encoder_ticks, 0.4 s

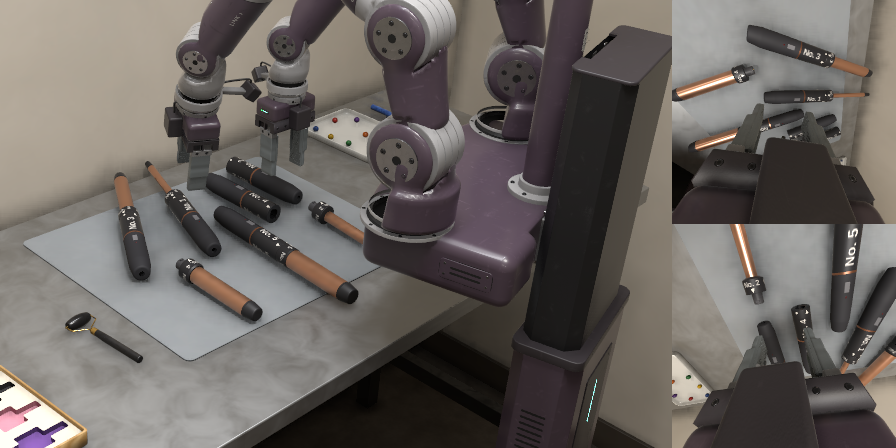R joints -17 13 52 81 0 35 -147, 415 -84 953, -1 0 -100, 28 96 0, 55. L joints -1 10 34 100 21 26 33, 449 139 1019, 19 -15 -97, 74 -62 24, 56. Torso joints 765. Base. Camera -466 1423 1814, 40 -78 -49, -87 -49 7
1851,2192,2636,2972,2047,2445,380,55,2034,2162,2435,3191,2284,2341,2428,56,765,0,0,2048

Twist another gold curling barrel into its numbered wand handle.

1853,2188,2638,2975,2048,2443,377,55,2030,2160,2435,3194,2283,2340,2433,56,765,0,1,2048
